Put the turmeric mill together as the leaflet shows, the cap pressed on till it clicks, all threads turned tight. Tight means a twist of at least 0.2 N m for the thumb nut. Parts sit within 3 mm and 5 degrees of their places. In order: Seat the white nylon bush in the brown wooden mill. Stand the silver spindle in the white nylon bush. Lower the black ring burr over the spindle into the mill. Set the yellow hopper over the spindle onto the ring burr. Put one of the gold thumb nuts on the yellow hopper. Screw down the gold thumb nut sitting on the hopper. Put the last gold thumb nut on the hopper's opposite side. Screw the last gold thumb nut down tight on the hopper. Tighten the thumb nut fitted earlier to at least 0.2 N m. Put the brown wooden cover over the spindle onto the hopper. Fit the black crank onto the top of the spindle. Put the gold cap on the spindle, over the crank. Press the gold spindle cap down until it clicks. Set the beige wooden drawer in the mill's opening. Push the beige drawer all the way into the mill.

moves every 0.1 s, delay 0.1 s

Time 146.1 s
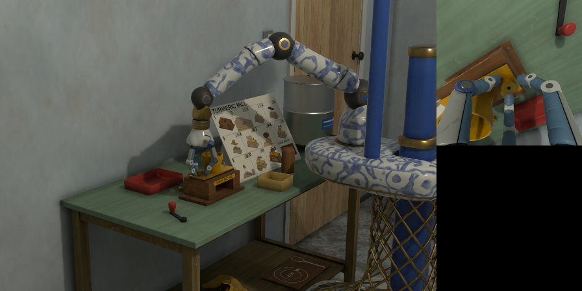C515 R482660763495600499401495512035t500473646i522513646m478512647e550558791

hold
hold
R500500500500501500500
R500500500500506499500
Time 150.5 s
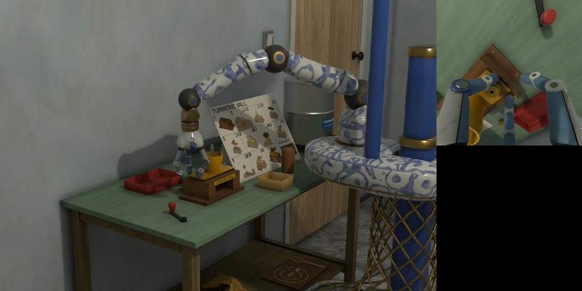C515 R476661759501600500406500535045t500470646i526515646m473515647e546568785

R518499530t500498501
R500499531
R484500517
R489501500
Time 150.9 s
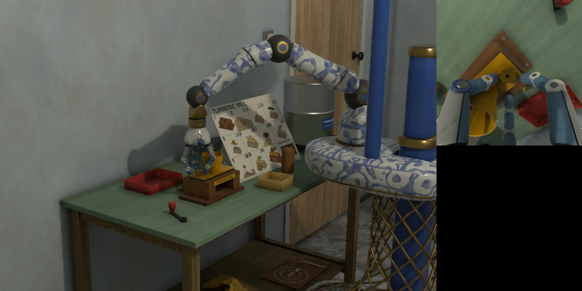C515 R479660769500600500406500535045t500470647i526515646m473515647e549560790

R501500489
R502499481
R495499478
R487500483t500504499
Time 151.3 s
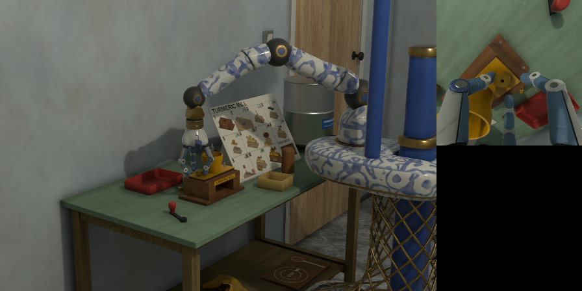C515 R478660765501600500406500535048t500465648i526515646m473515647e548563789

R485500489t500506498
R499500489
R514500488t500506498
R514499492t500501500
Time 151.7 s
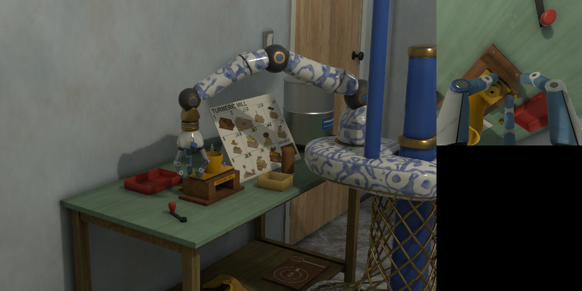C515 R476661759501600500406500535045t500470646i526515646m473515647e546568785

R505499497t500499501
Rt500498501
hold
R502500503
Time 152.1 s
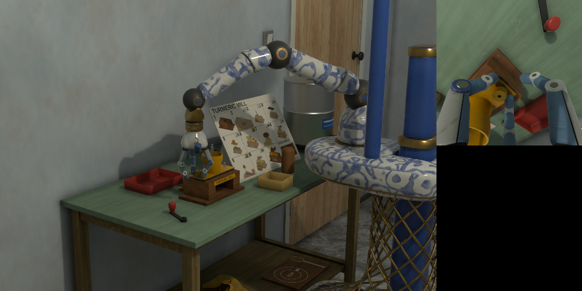C515 R478660758500600500406500535045t500469647i526515646m473515647e547565784

R508500519e504488515
R512499534e507482523
R499499531e501495518
R484499517
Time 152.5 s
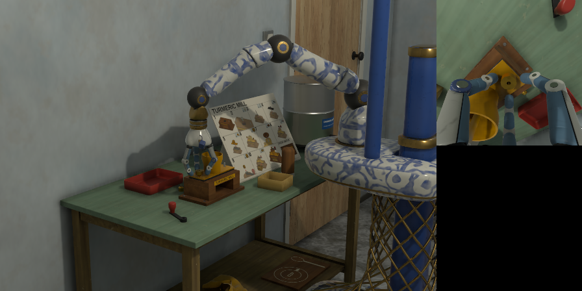C515 R481660767500600500406500535046t500469647i526515646m473515647e549560790

R488500501
R501500488
R502499481
R495500478
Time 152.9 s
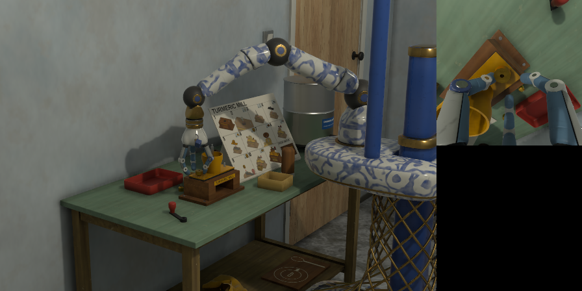C515 R478660767501600500406500535047t500467647i526515646m473515647e547563791

R487500483t500504499
R485500489t500506499
R499500489t500507498
R516500491t500507498
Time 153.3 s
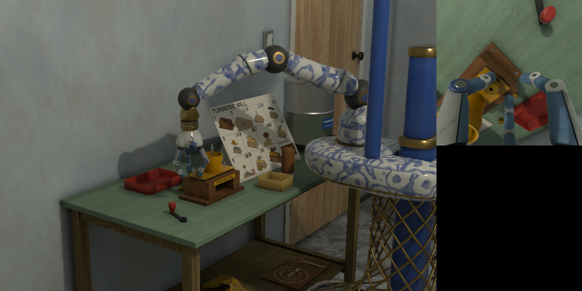C515 R474661760501600500406501535047t500468647i526515646m473515647e545569786

R522499511t500501500
R517499531t500498501
R499499531
R484499517
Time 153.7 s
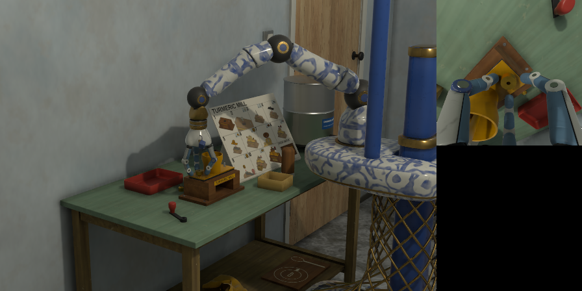C515 R481660767500600500406500535045t500470647i526515646m473515647e549560789

R489501500
R501500489
R502499481
R495500478
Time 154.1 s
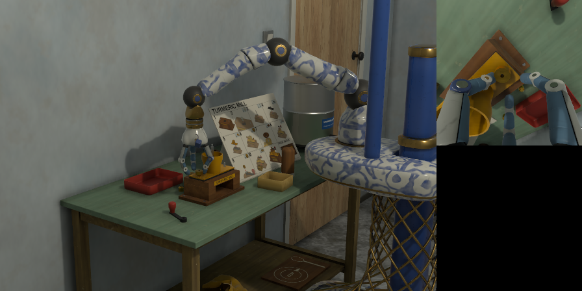C515 R478660767501600500406500535047t500467647i526515646m473515647e548563790

R487500483t500504499
R485500489t500506498
R499500489
R516500492t500506498
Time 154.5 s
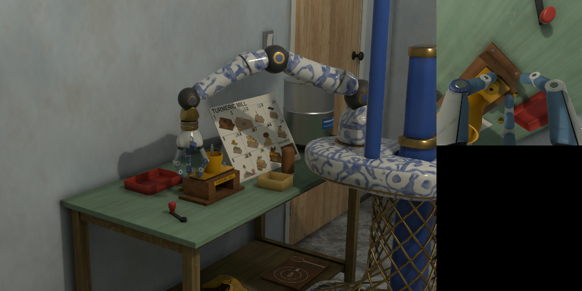C515 R474661760501600500406501535046t500468647i526515646m473515647e546569786

R522499511t500501500
R518499531t500499501
R499499531t500498501
R484499517
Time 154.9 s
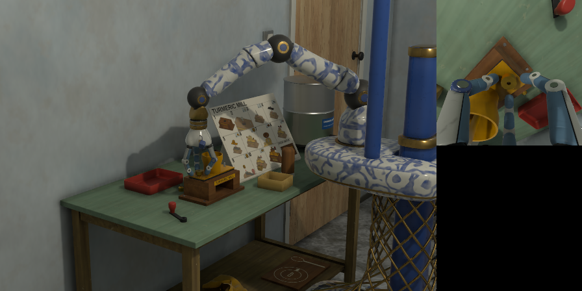C515 R481660767500600500406500535045t500470646i526515646m473515647e549560789

R489501500
R501500489
R502499481
R495500478
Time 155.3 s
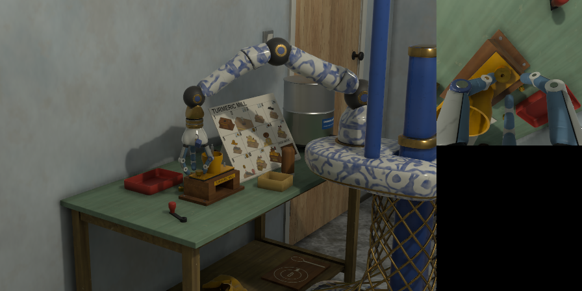C515 R478660767501600500406500535047t500467647i526515646m473515647e548563790

R487500483
R485500489t500505499
R499500489t500506498
R516500492t500506498
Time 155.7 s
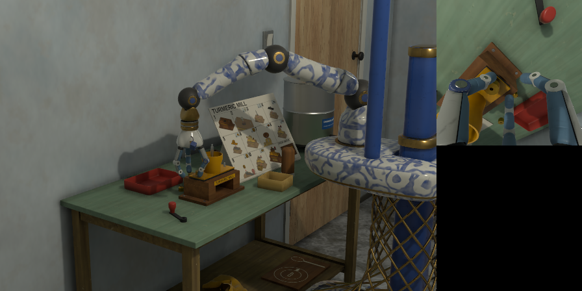C515 R474661760501600500406501535046t500468647i526515646m473515647e546568786

R522499511t500501500
R517499531t500499501
R499499530t500498501
R484500516
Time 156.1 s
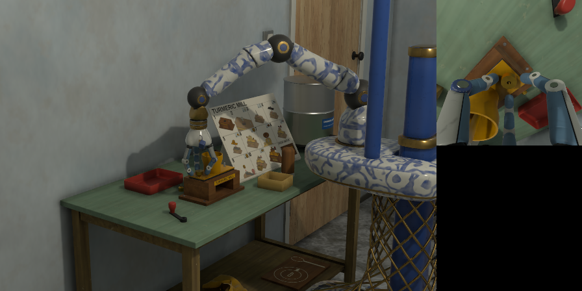C515 R481660767500600500406500535045t500470647i526515646m473515647e549560789

R489501500
R501500489
R501499482
R495500479t500502499
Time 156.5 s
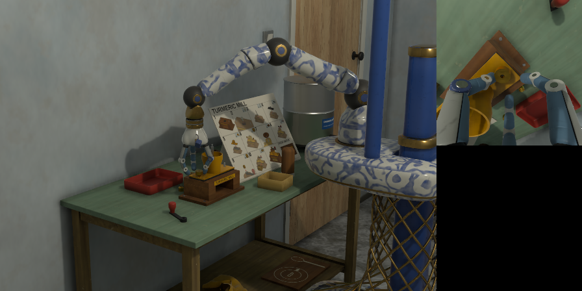C515 R478660767501600500406500535047t500467647i526515646m473515647e548563790

R487500483
R485500489t500506498
R499500490t500507498
R516500492
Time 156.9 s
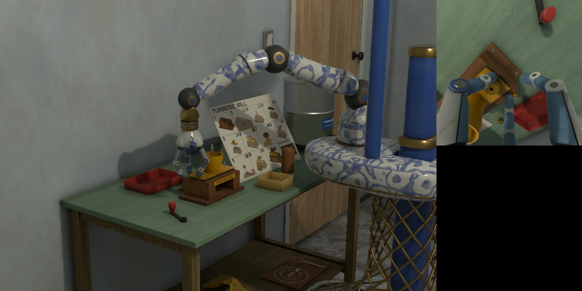C515 R474661760501600500406501535046t500468646i526515646m473515647e546568785

R522498510t500501500e511475512
R518499530t500498501e509477522
R499500531
R484500517
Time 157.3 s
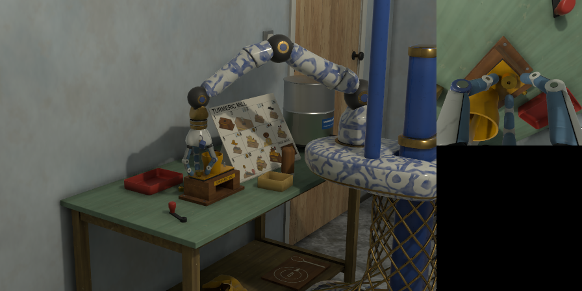C515 R481660767500600500406500535045t500470646i526515646m473515647e549560790

R489500500
R501499489
R502499481
R495500478
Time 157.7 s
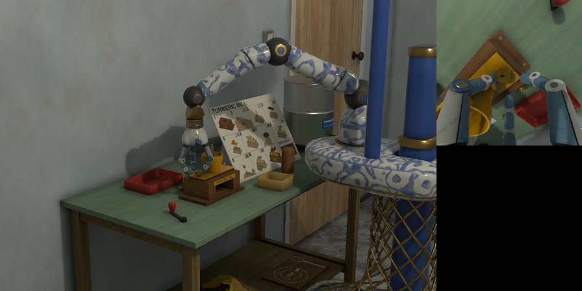C515 R479660767500600500406500535047t500467647i526515646m473515647e548563791

R487500483
R485500489t500505499
R499500489t500506499
R514500488t500506499
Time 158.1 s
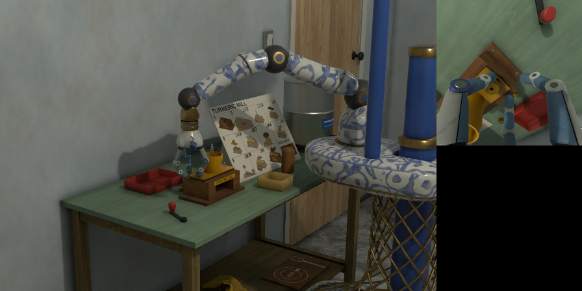C515 R474661760501600500406501535047t500468647i526515646m473515647e546569786

R515499492t500501500
Rt500499500
hold
hold
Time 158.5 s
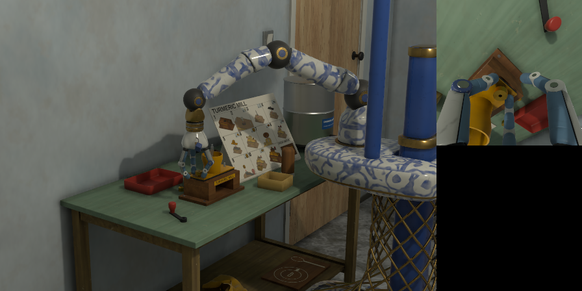C515 R479661758500600500406500535045t500470647i526515646m473515647e547565785

R508499519
R513499536
R500499532
R484500516
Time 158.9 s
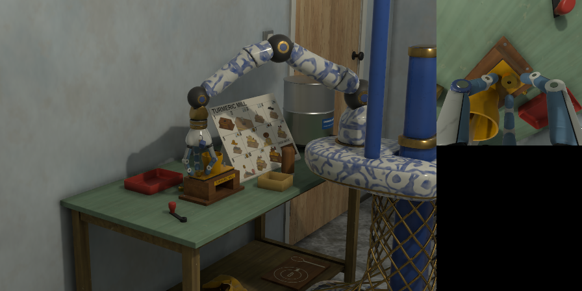C515 R482660767500600500406500535045t500469647i526515646m473515647e549560789

R488501500
R500500489
R501499482
R495500479
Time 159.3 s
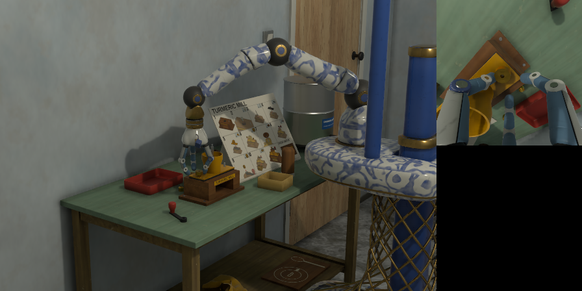C515 R478660767501600500406500535047t500467647i526515646m473515647e548563790

R488500483t500504499
R485500489t500506499
R499500489t500507498
R516500491
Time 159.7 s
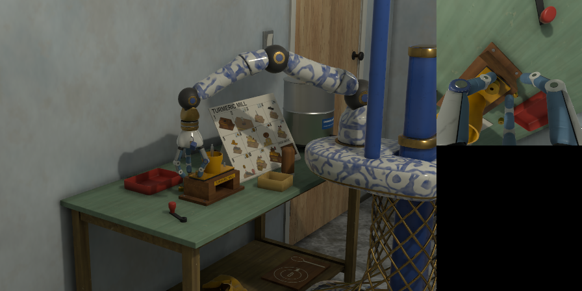C515 R474661760501600500406501535046t500468647i526515646m473515647e546568786

R523498511t500501500
R517499531t500498501
R499500531
R484500517
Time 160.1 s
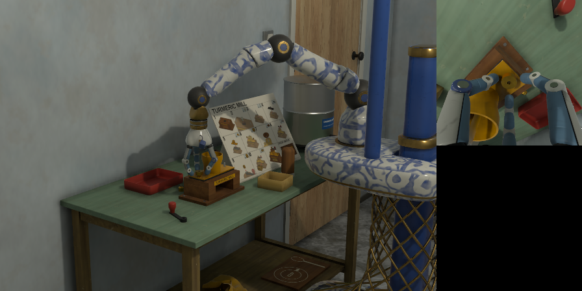C515 R481660767500600500406500535045t500470647i526515646m473515647e549560789

R488500500
R500500489
R502499482
R496500479
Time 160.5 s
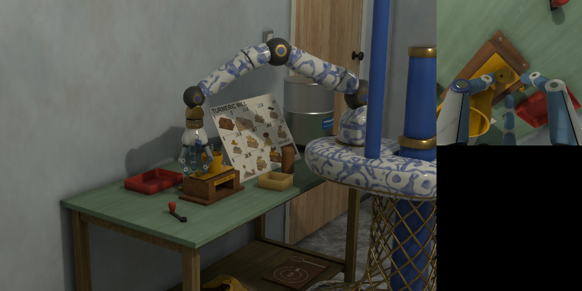C515 R478660767501600500406500535047t500467647i526515646m473515647e548563790

R487500483t500504499
R485500488t500505498
R499500489t500506498
R516500491t500506498
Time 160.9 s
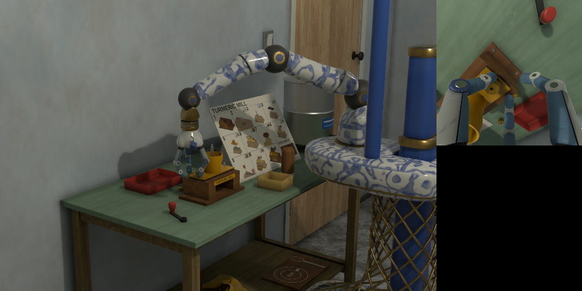C515 R474661760501600500406501535046t500468647i526515646m473515647e546568786

R522499510t500501500
R517499531t500499501
R499499531t500498501
R484499517
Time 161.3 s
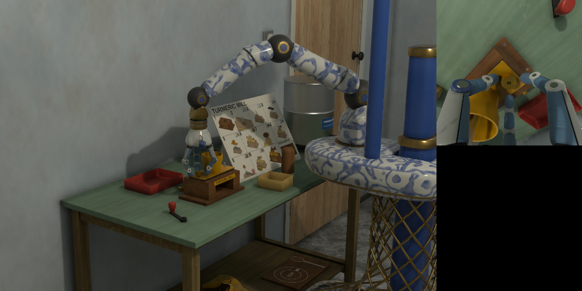C515 R481660767500600500406500535045t500470646i526515646m473515647e549560789

R489500500
R501500489
R502500481
R495500479
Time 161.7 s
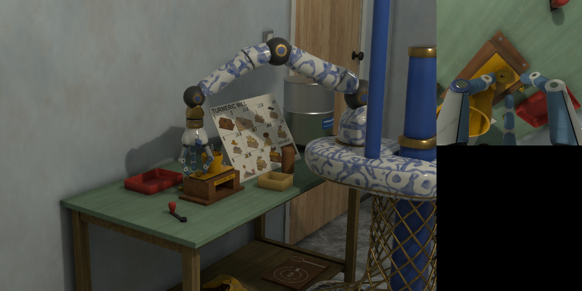C515 R479660767501600500406500535047t500467647i526515646m473515647e548563790

R487500484
R485500489t500505499
R499500489t500506499
R516500490500501501500t500506499e507485500
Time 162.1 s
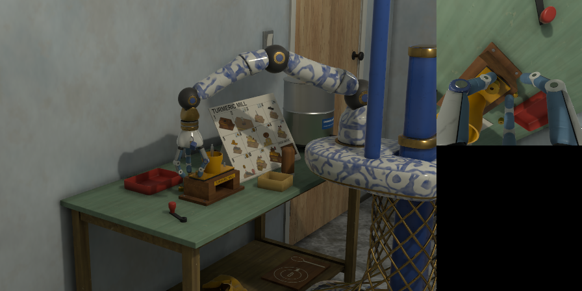C515 R474661760501600500406501535046t500468647i526515646m473515647e546568785

R524499506500505501500t500501500
R521499524500508500500t500499500
R509500528500506499500t500498500
R497500522
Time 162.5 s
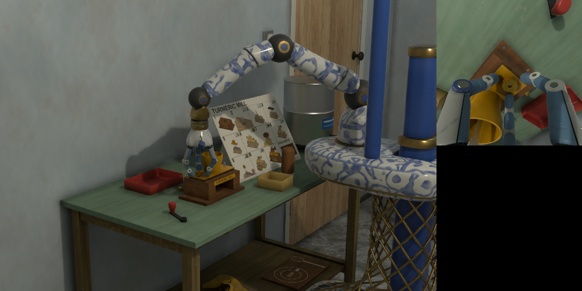C515 R483660765500600500409500542045t500470647i526515646m473515647e550560788

R492500513500501500500
R493500506
R496499503
hold
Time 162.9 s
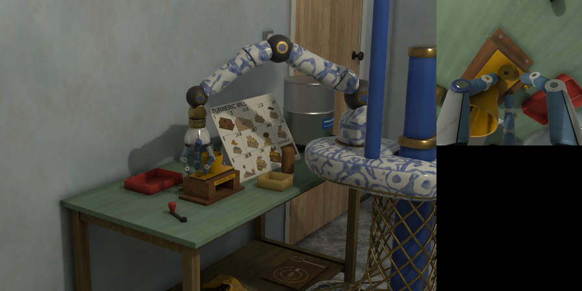C515 R480660770500600500410500543046t500469647i526515646m473515647e549560791

R500500500
hold
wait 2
R498500499
R495500498
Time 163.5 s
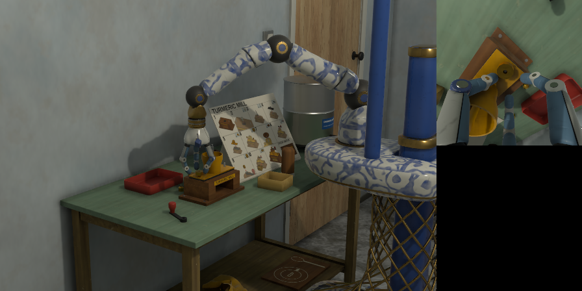C515 R480661770500600500410500543046t500469647i526515646m473515647e549561791

R493500496
R494500494
R493499492
R492499490
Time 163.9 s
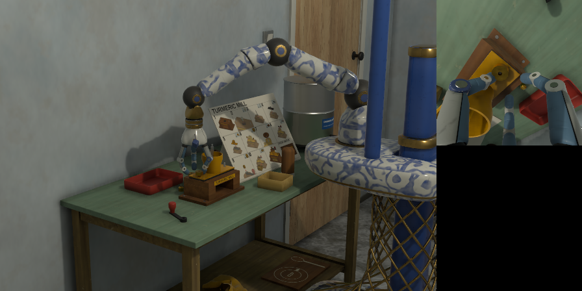C515 R478661769500600501410500543047t500466647i526515646m473515647e548563790

R491500488t500504499
R491500487499501501500t500507499
R492500488t500512498
Rt500517497
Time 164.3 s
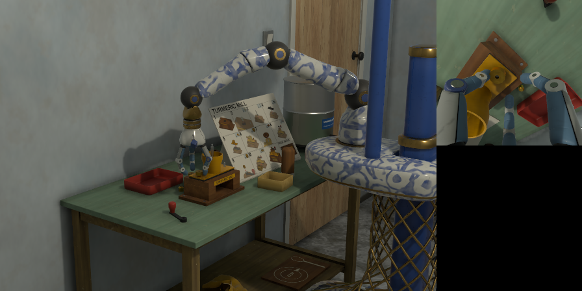C515 R476661767501600501409501541054t500457649i526515646m473515647e546566789

Rt500520496
Rt500522495
Rt500523494
R495499500t500525494
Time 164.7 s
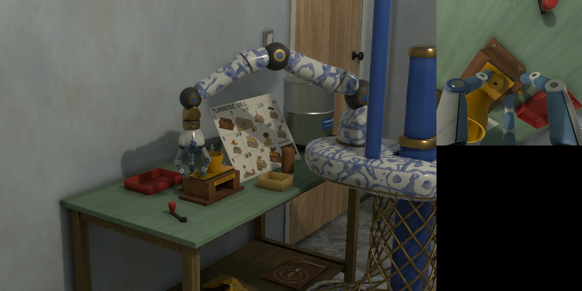C515 R476661764501600500409501542053t500459648i526515646m473515647e546567788

R494499498t500526493
R494499497t500526492
R496499498t500525492
R500499499t500523492
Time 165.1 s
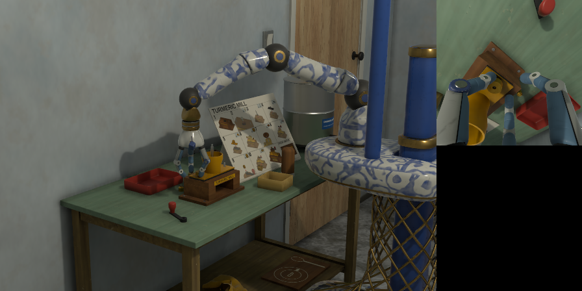C515 R475661762501600500410501543047t500467647i526515646m473515647e546567787

R502498499t500521492
R503497500
R504495501t500514494
R503491503t500508496
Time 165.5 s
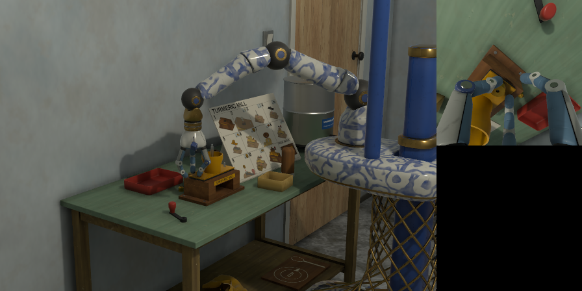C515 R477661760500600500410500544038t500481643i526515646m473515647e547566786

R502487504t500503498
R502489507t500498501
R503492511t500491504
R504496515t500486505
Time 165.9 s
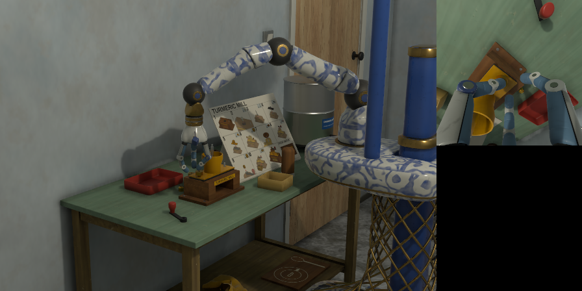C515 R478656763500600500410500543036t500483642i526515646m473515647e548562787

R504499518t500488504
R503504517
R501508512t500497501
R500510506
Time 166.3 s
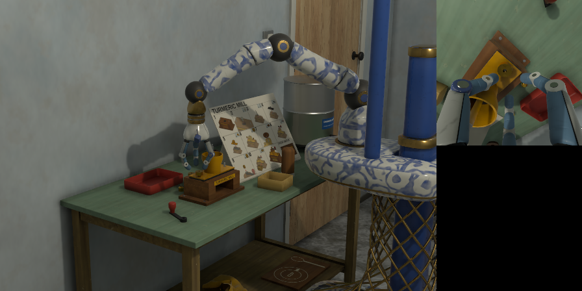C515 R480657769500600500410500543045t500470647i526515646m473515647e550559791

R500510502
R500506501
R500502500
hold
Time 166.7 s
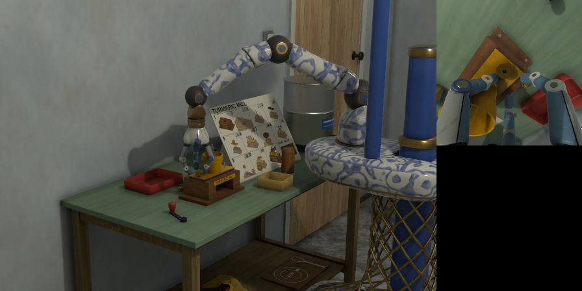C515 R479661770500600500410500543045t500469647i526515646m473515647e549561791

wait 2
R498500499
R496500497
R495500495
R494499494
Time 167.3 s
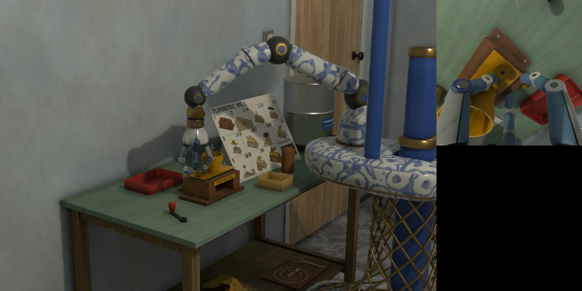C515 R479661770500600500410500543046t500469647i526515646m473515647e548562791

R493499492
R492500490t500503499
R491500488t500505498
R491500487t500507498
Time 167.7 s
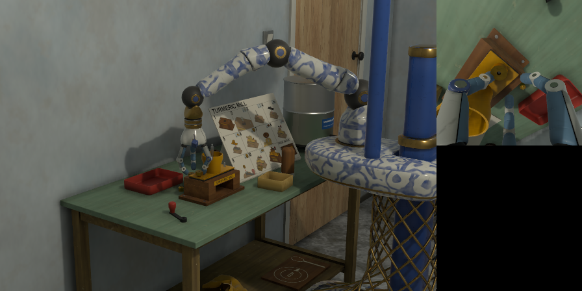C515 R477661769501600501409501542049t500464648i526515646m473515647e547565790

Rt500511498
R493499490t500515497
Rt500518496
Rt500520496
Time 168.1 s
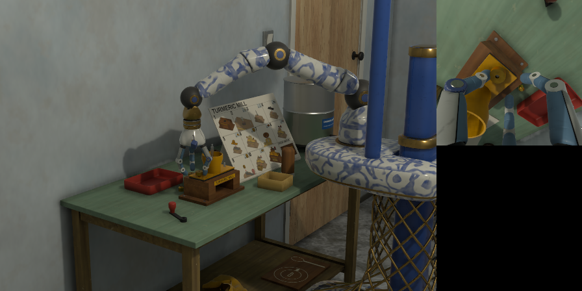C515 R477661768502600501409501541053t500458648i526515646m473515647e546566789

Rt500522495
R492499490t500524494
R491499487t500526493
R491499486t500528493
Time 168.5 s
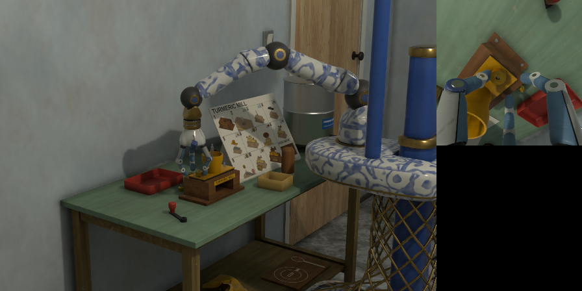C515 R477661767502600501409501541053t500459648i526515646m473515647e546566788

R493499489t500529492
R498499497t500525491
R502499501
R503499501t500511495
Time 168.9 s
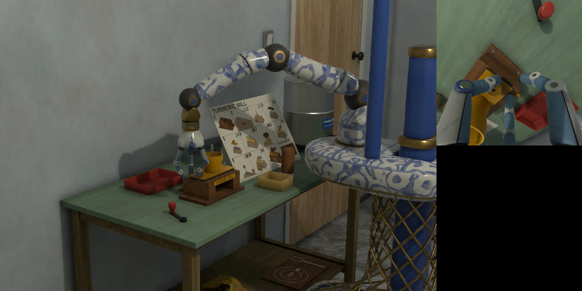C515 R476661761501600500410501543040t500477645i526515646m473515647e546567786

R504498501t500508496
R505496501t500505498
R504494501t500501499
R503491502t500498500
